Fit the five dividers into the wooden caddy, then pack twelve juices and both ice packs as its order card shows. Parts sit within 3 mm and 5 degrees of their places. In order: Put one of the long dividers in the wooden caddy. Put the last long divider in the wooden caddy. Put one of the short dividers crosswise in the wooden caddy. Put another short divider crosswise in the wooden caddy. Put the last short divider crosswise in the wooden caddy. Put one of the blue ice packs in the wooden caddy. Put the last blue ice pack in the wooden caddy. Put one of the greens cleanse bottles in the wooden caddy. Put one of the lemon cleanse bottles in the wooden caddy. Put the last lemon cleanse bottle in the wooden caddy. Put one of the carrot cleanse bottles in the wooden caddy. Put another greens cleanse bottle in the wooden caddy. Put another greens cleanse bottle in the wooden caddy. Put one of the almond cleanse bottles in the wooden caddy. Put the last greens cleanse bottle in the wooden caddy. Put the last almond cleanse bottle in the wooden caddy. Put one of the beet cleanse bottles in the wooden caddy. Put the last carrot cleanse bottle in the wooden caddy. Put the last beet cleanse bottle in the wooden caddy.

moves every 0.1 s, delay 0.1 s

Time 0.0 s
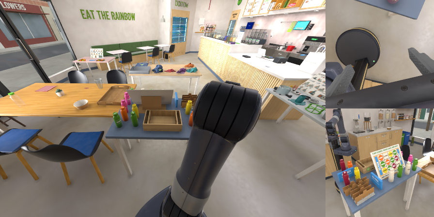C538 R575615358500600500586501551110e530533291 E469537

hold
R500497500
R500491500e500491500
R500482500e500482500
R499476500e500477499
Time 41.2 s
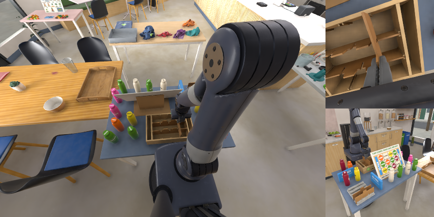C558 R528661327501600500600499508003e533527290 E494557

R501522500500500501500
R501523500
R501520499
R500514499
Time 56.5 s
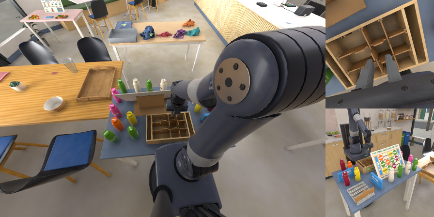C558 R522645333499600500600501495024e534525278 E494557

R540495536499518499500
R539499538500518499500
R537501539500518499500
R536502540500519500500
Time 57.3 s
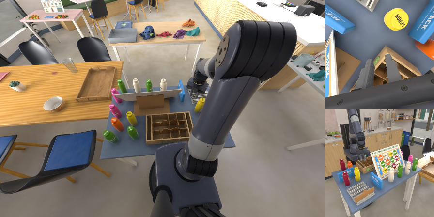C558 R554642368500600499581500441024e544533305 E494557

R527502544500518500500
R525501545500518499500
R524501546500518499500
R522501546501518500500
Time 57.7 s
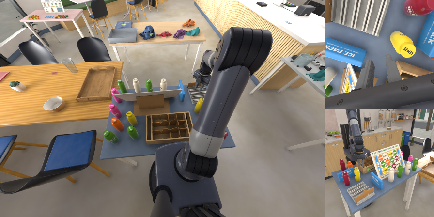C558 R564643385500600499565499424024e548540316 E494557

R521502547501518500500
R519502548501518500500
R517504549501518500500
R516509549501518499500
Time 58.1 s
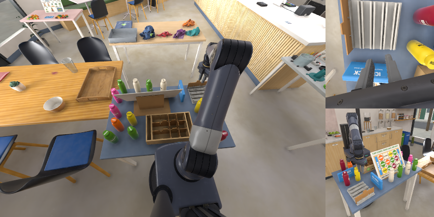C558 R573643405499600499542499409024e554553331 E494557

R514516548501517499500
R510526542501514500500
R507534533501511500500
R504532519501506500500
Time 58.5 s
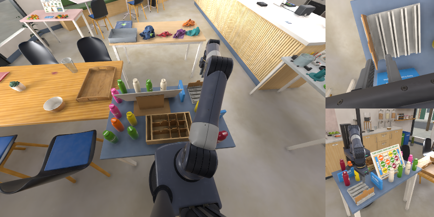C558 R579651426499600499518499402024e558577346 E494557

R502524507501502500500
R501511501
R500503500
hold
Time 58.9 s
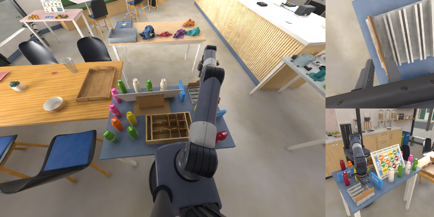C558 R581662431499600499512499401024e560590351 E494557

hold
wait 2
R499499499
R499498498
hold
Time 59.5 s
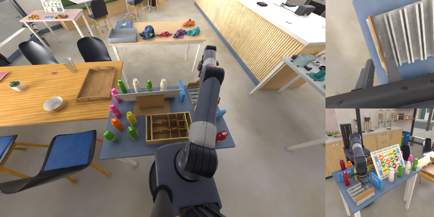C558 R580661431499600499512499401024e560590351 E494557

R500499499
hold
hold
R498509498
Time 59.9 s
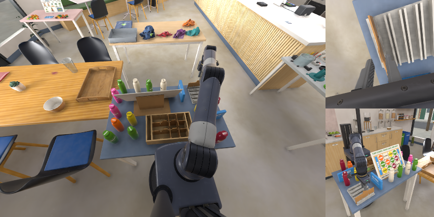C558 R580661431499600499512500401024e560590351 E494557

R497519497
R498524498
R500523499
R500517499
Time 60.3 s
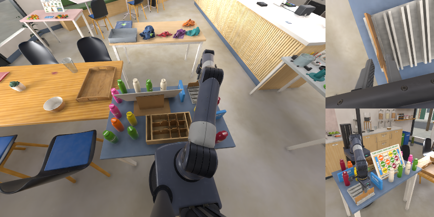C558 R580670431499600499512499401024e559591351 E494557

R500510499
R500504499
hold
hold
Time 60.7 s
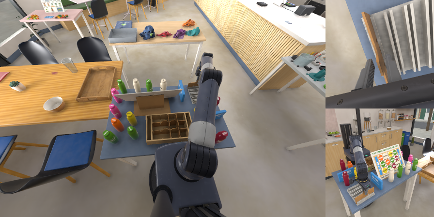C558 R580674431499600499512499401024e560594352 E494557

R500499499500500500476
hold
hold
hold
hold
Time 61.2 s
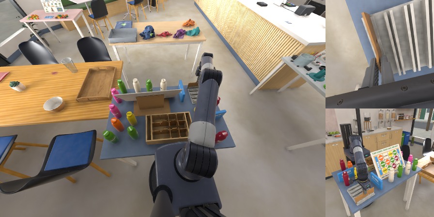C558 R580674431499600499512499401004e560594352 E494557

hold
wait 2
R500487499
R500473499
R500458499
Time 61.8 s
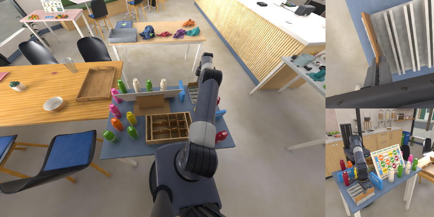C558 R580672431499600499512499401003e560593351 E494557

R500449497
R500445491500498500500
R499448482499496500500
R497457469499492500500
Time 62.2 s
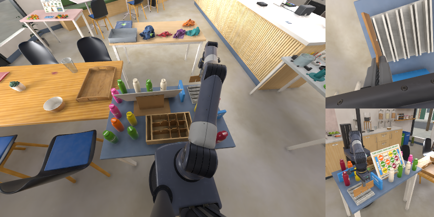C558 R580652429499600500513500401003e559583348 E494557

R496467458499489500500
R494478451499487500500
R492486449498486500500
R490492449498485500500
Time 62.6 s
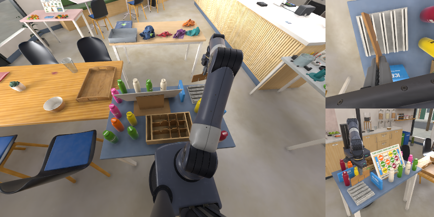C558 R578637413500600499528499404003e556559335 E494557

R488496450498485500500
R486498451498485500500
R485498453498485500500
R483498455498486500500
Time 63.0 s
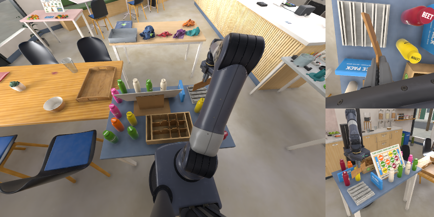C558 R572635389501600496551497414003e551540316 E494557

R480498456498486499500
R478498458498485499500
R477498460498485500500
R476498462499486500500
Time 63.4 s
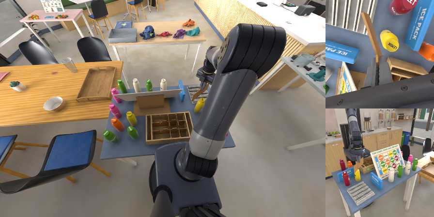C558 R565635373503600495567494426003e546534306 E494557

R473498463499485500500
R471498465498485499500
R470498466498486499500
R468498468499486500500
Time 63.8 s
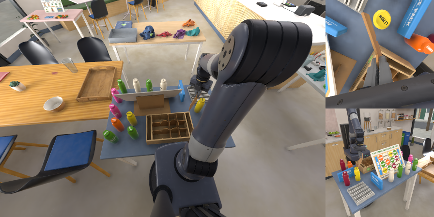C558 R553635357505600494582492443003e540528293 E494557

R466498469499485500500
R464499471499485500500
R462499473499485500500
R460498475499486499500
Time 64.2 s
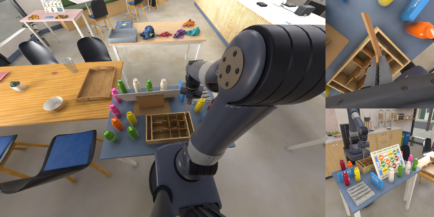C558 R539634344508600494592491462003e536525280 E494557

R458499476499486499500
R456501478499486500500
R455504480499486500500
R454510482499486500500
